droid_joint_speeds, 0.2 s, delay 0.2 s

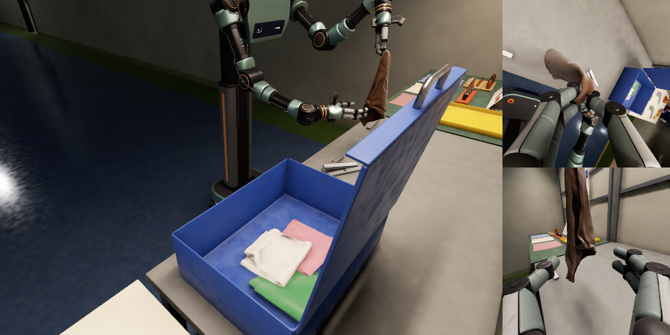R joints 21 -1 59 97 -57 -13, 649 -35 1004, 54 84 2, 84 -54 0, 79, tips 0 -49 145, 12 48 147, -12 47 147. L joints 55 -13 80 13 -111 137, 667 54 1220, 34 -39 -86, 42 -75 51, 0, tips 0 -10 140, 12 1 144, -12 4 143. Torso joints 824. Base. Camera 1109 -1222 1458, -56 63 -54, 74 67 0

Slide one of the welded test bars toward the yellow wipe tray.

[0.10, 0.02, -0.22, 0.13, 0.04, -0.17, 0.37, 0.000, 0.000, 0.000, 0.000, 0.000, 0.000, 0.000, 0.000, 0.000, 0.00, 0.00, 0.00, 0.00, 0.00, 0.00, 1.00, 0.000, 0.000, 0.000, 0.000, 0.000, 0.000, 0.000, 0.000, 0.000, 0.000, 0.000, 0.000, 0.00]
